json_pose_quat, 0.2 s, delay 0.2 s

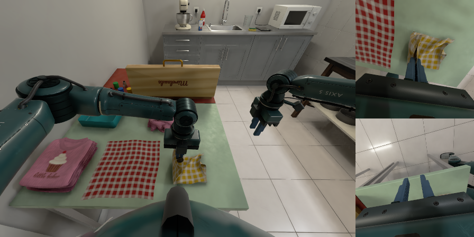R 485 -310 941, 0 0 -100, -100 1 0, 28. L 390 -7 903, 0 6 -100, -1 -100 -6, 2. Base. Head 0 43. Camera 112 -1 1349, 73 0 -68, 0 -100 0
{"right": {"position": [0.485, -0.310, 0.941], "rotation": [0.002, 0.703, -0.711, 0.001], "gripper": 0.028}, "left": {"position": [0.390, -0.007, 0.903], "rotation": [0.032, -0.999, 0.006, 0.000], "gripper": 0.002}, "base": [0.000, 0.000, 0.000], "head": [-0.001, 0.752]}

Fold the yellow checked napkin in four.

{"left": {"position": [0.389, -0.043, 0.890], "rotation": [0.072, -0.997, 0.007, 0.001], "gripper": 0.004}}
